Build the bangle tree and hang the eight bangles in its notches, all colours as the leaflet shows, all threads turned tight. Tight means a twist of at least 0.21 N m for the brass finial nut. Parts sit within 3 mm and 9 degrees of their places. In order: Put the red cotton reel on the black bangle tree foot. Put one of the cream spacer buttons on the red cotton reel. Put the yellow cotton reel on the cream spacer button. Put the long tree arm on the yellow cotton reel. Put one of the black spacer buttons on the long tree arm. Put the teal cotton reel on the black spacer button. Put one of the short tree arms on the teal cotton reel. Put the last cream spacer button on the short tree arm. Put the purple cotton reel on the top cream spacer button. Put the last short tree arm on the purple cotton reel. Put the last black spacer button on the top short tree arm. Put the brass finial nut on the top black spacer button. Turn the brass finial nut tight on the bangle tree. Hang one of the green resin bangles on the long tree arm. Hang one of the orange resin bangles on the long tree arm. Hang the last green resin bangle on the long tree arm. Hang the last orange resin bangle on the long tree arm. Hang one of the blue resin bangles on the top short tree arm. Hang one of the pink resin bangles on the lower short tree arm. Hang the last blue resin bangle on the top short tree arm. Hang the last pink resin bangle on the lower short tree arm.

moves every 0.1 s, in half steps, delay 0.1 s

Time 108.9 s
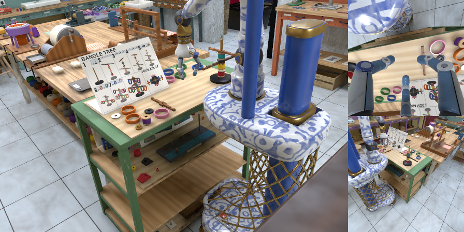C531 R502633561501600502400501504056t500464647i531518646m469518647e563522533

R397518448497524503500
R395520454497524501500
R393522459497522501500e409540575
R393522466e407546557
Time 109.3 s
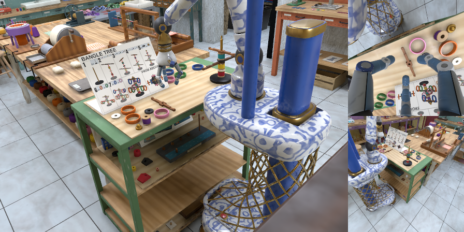C531 R481637551502600501402501521056t500464647i531518646m469518647e548526551

R392522469
R390526475499502504500
R390528481
R392528488
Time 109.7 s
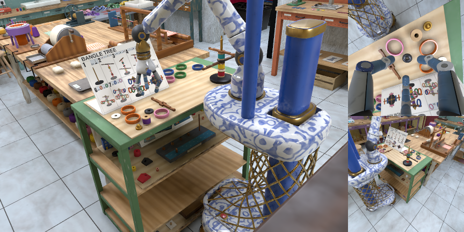C531 R457642545501600500403501525056t500464647i531518646m469518647e528537561

R391530492
R391534499
R393540504
R397548509
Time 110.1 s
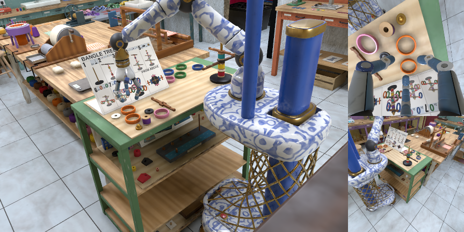C531 R434648544501600500403501525056t500464647i531518646m469518647e509552561

R407554513
R438556508
R468550506
R488530504
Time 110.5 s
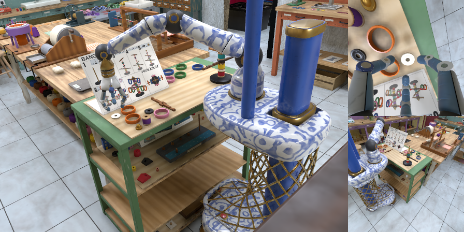C531 R418659546501600500403501525056t500464647i531518646m469518647e495571557

hold
hold
R502500501500500500500
hold
R499500502500502500500
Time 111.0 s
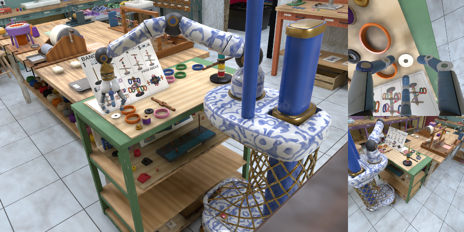C531 R417662546500600500403500525056t500464647i531518646m469518647e494574557

R497500508500514500500
R498504512500526500500
R498524512500524500500
R497542508498516499500e493526508
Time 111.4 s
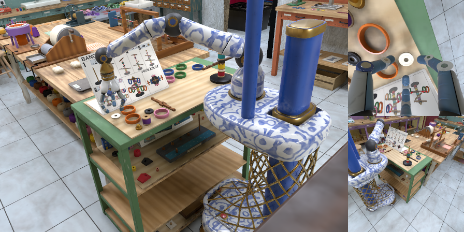C531 R417662548500600500406500535056t500464647i531518646m469518647e493575557

R499542504e495524509
R500532500499502502500e496514505
R503516499
hold
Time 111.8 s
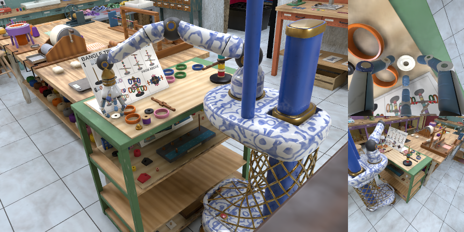C531 R417670549500600500409500541056t500464647i531518646m469518647e492579558

hold
hold
Rt500503500i498499500m503499500
R500500500t500505500i496498500m505498500
Rt500505500m505498500
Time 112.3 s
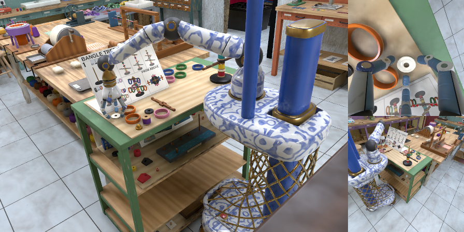C531 R417671549500600500409500541053t500466647i530518646m470517647e492579558

Rt500505500i496498500m504497500
Rt500505500i496498500m504497500
Rt500505500i496497500m504497500
Rt500505500i496497500m505498500
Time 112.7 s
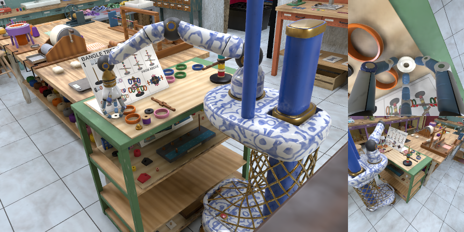C531 R417671549500600500409500541041t500472647i525515646m475514647e492579558

Rt500505500i496497500m505498500
Rt500505500i496498500m505497500
Rt500505500i496498500m500499500
Rt500505500i498499500
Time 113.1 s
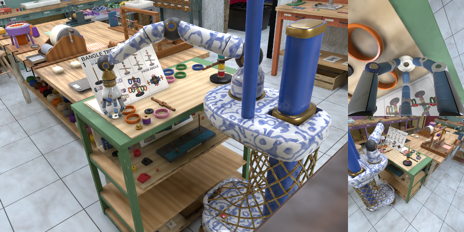C531 R417671549500600500409500541031t500478647i522513647m479512647e492579558

Rt500505500i500500499
Rt500502499i497498499m504498499
Rt500504498i492495497m508496497
Rt500507496i488493495m512493495
Rt500508496i487493494m513493494
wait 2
R506476502
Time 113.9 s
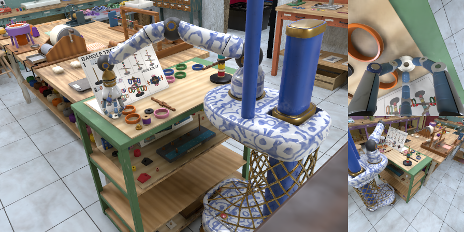C531 R417671549500600500409500541029t500481646i522512647m480511647e492579558

R514448509
R535430522t500506497i490495496m509495496
R557430536
R571432545
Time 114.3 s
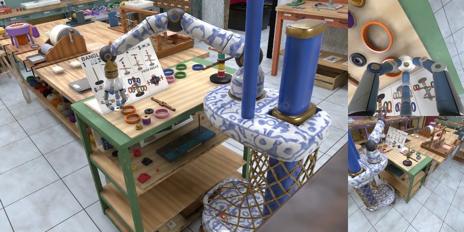C531 R422660552499600500409499541029t500480646i522512647m480511647e496571561

R578438550t500507497i488494495m511494495
R579442552501500498500t500508497i487493495m512494495
R579444552t500509497m512493495e573438527
R581446553
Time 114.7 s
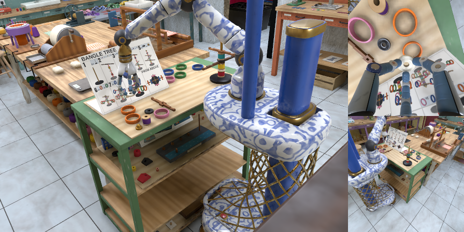C531 R438647562499600500409499541029t500480646i522512647m480511647e511553567

R583448554
R583448554
R583450554
R583452554
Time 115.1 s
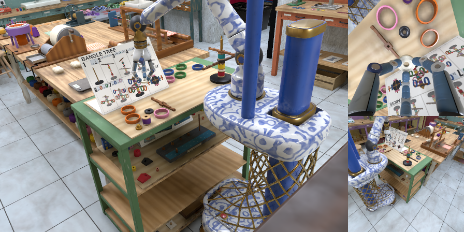C531 R456636574499600500409499542029t500481647i522512647m480511647e528541570

R583452554
R584452556501500498500
R584454556
R584454556
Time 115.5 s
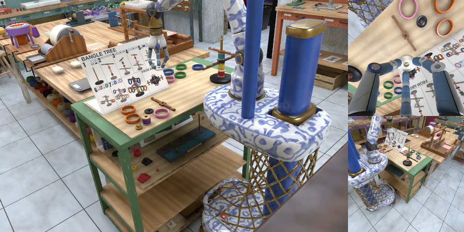C531 R474626585499600500409499542029t500481647i522512647m480511647e545531566

R584454556
R585456554
R585456554
R586456557501500498500
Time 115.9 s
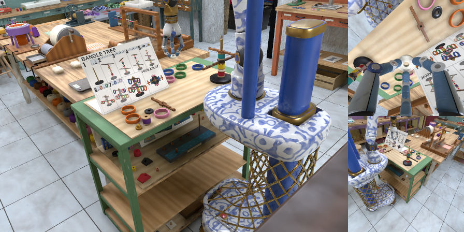C531 R493616596499600500409499542029t500481647i522512647m480511647e556526557

R586456557
R586458557
R586458557
R586458559
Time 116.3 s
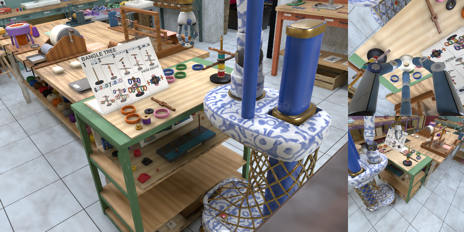C531 R511607608499600500409499542029t500481647i522512647m480511647e562523549

R586460557
R586462557
R586460557
R588462558
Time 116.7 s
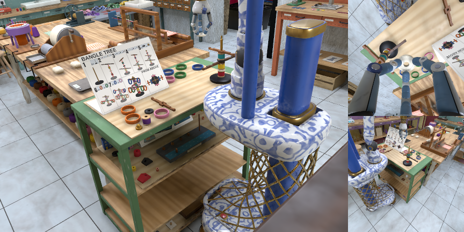C531 R530598620499600499409500542029t500481647i522512647m480511647e565523548

R588464558
R588466558503500499500
R583472554
R561492538
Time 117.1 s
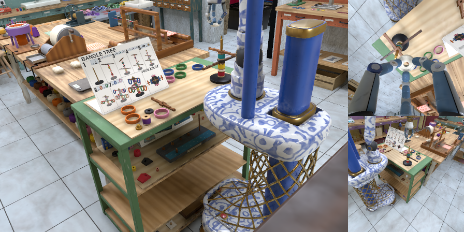C531 R549590632499600500409499542029t500481647i522512647m480511647e568524553

R537510523
R515510511t500507497i488494495m510494495
Rt500506497i490495496m509495496
hold
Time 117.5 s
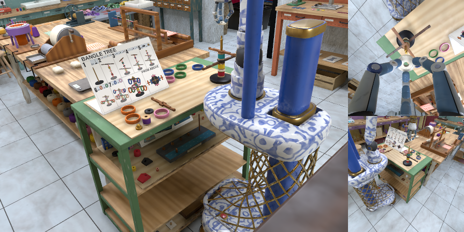C531 R556591636500600500409500542029t500481647i522512647m480511647e569525557

hold
hold
R501524498
R501550498e510502508
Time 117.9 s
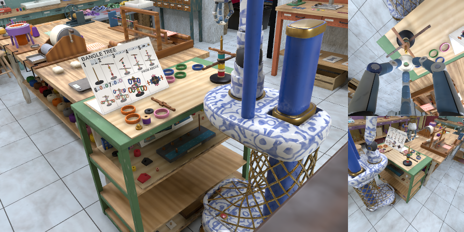C531 R556592636500600500409500542029t500480646i522512647m480511647e569525557

R500564500497500501500e511504512
R502564501t500507497i489495495
R500554500t500508497i488494495m511494495
R501538498i487493494m512493494
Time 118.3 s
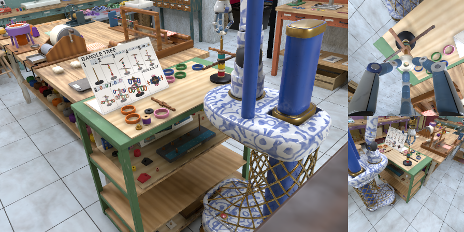C531 R556605636499600499409500542029t500480646i522512647m480512647e571525559

R501530498t500509496
R500530500t500506497i490495496m509495496
R500538500
R500546500t500506498
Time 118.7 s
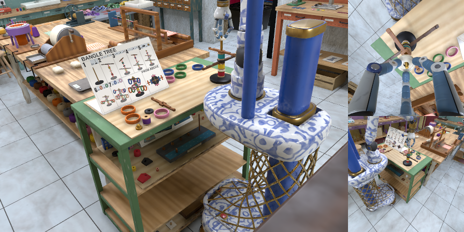C531 R556613636499600499409500542029t500480646i522512647m480512647e571526561

R501554498t500507498i489495496m510494496
R501558498t500508497i488494495m511494495
R500546500t500508496i487493494m512493494
R500528500t500508496
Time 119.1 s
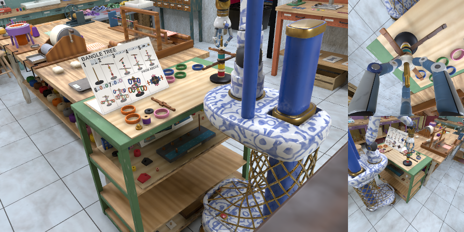C531 R556625636499600499409500542029t500481646i522512647m480512647e572527565

R501512498t500507497i489494495m510494495
Rt500506498i490495496m509495496
Rm509494496
Rt500507497i489494495m511494495
Rt500508497i488493495m512493495
Ri487493494
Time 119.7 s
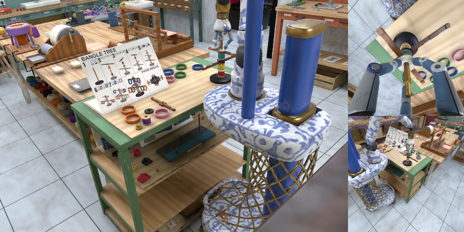C531 R556627636499600499409500542029t500481646i522512647m480512647e572528566

Rt500508496
Rt500505497i490495495m509494495
Rt500495499i499500498m500500498
Rt500485500i508505499m491505499
Rt500483501i510506500m489506500
hold
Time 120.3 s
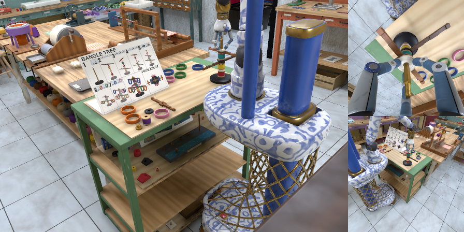C531 R556627636499600499409500542035t500475646i522513646m478513646e572528566

hold
Rt500499500
hold
hold
R491482490
